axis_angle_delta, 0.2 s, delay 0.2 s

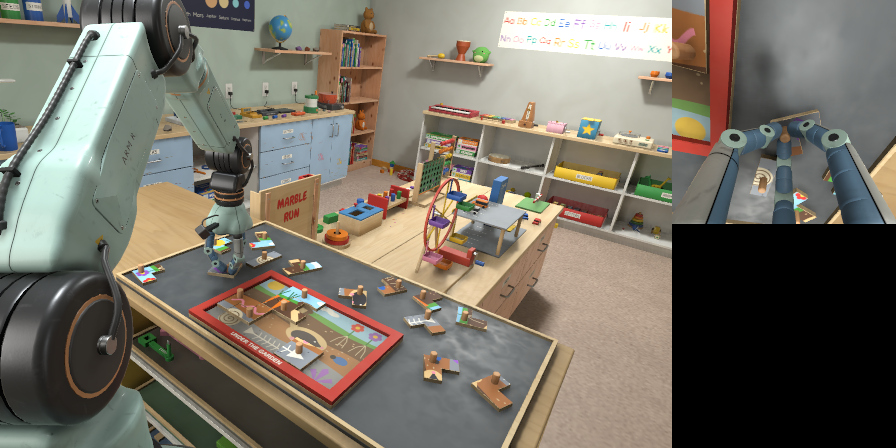R 283 -474 31, 0 0 -100, 97 -26 0, 9, tips 0 -11 147, 11 6 146, -11 6 147. Base. Camera -388 97 511, 53 -76 -39, -80 -60 8

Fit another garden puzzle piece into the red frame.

position: 0.0 0.0 0.5; gripper: 0.0; thumb: 0.0 1.1 -0.6; index: -1.3 -0.7 -0.8; middle: 1.4 -0.8 -0.9
base: 0.0 0.0 0.0
